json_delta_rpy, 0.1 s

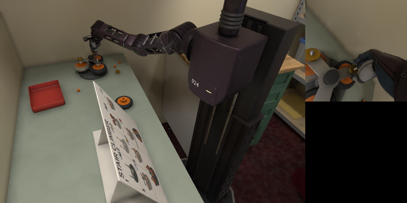R 165 -778 102, 0 0 -100, -12 -99 0, 18, tips 12 24 104, 21 56 105, 5 54 105, -8 34 52, -18 34 48. Base. Camera 629 372 746, -47 -60 -65, -80 61 2

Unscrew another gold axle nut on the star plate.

{"arm": {"position": {"x": 0.1, "y": -0.2, "z": -0.4}, "rotation": {"roll": 0.2, "pitch": 0.1, "yaw": 7.1}, "grip": 0.04, "little": {"little_x": 0.0, "little_y": -0.1, "little_z": -0.9}}}
